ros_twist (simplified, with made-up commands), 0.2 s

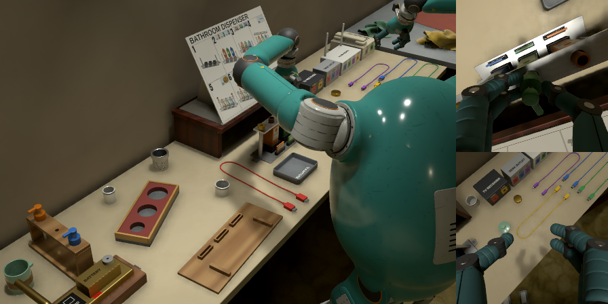R 559 -373 303, 55 -14 -82, -23 -97 0, 50, tips 0 -34 146, 12 33 147, -12 33 147. L 569 27 143, -2 1 -100, -4 100 1, 21, tips 0 20 145, 12 -19 146, -12 -18 146. Base. Camera -800 839 969, 77 -34 -54, -40 -92 0

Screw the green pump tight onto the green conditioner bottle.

right_twist: {linear: {x: 0.000, y: 0.000, z: 0.000}, angular: {x: 0.00, y: 0.00, z: 0.00}}
right_gripper: {position: 0.050}
right_thumb: {thumb_x: 0.000, thumb_y: 0.000, thumb_z: 0.000}
right_index: {index_x: 0.000, index_y: 0.000, index_z: 0.000}
right_middle: {middle_x: 0.000, middle_y: 0.000, middle_z: 0.000}
left_twist: {linear: {x: 0.000, y: 0.000, z: 0.000}, angular: {x: 0.00, y: 0.00, z: 0.00}}
left_gripper: {position: 0.007}
left_thumb: {thumb_x: 0.000, thumb_y: 0.000, thumb_z: 0.000}
left_index: {index_x: 0.000, index_y: 0.000, index_z: 0.000}
left_middle: {middle_x: 0.000, middle_y: 0.000, middle_z: 0.000}
cmd_vel: {linear: {x: 0.000, y: 0.000}, angular: {z: 0.00}}
